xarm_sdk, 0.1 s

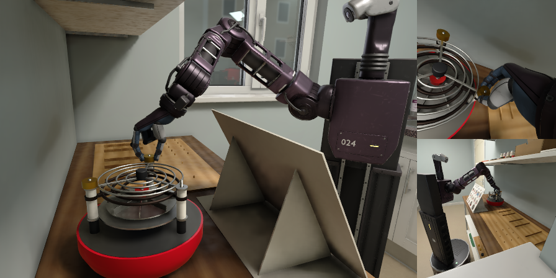R 496 -427 174, 5 2 -100, 38 -92 0, 18, tips 11 24 104, 19 53 105, 6 55 105, -9 36 47, -18 35 43. Base. Camera 952 -20 375, -85 -47 -25, -49 87 2
arm.set_servo_cartesian([495.9, -427.5, 174.1, -179.9, -3.1, 22.5])
arm.set_gripper_position(186)
arm.move_thumb(11.1, 23.7, 103.8)
arm.move_index(19.5, 52.7, 104.8)
arm.move_middle(5.5, 55.0, 104.9)
arm.move_ring(-9.0, 36.0, 47.0)
arm.move_little(-18.4, 35.3, 42.9)
base.move(0.0, 0.0, 0.0)

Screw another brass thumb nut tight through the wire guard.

arm.set_servo_cartesian([494.0, -429.0, 174.0, -179.8, -3.0, 19.6])
arm.set_gripper_position(26)
arm.move_thumb(18.0, 51.6, 91.8)
arm.move_index(17.5, 40.6, 100.5)
arm.move_middle(4.5, 41.6, 98.7)
arm.move_ring(-8.7, 35.8, 47.1)
arm.move_little(-18.0, 35.0, 42.9)
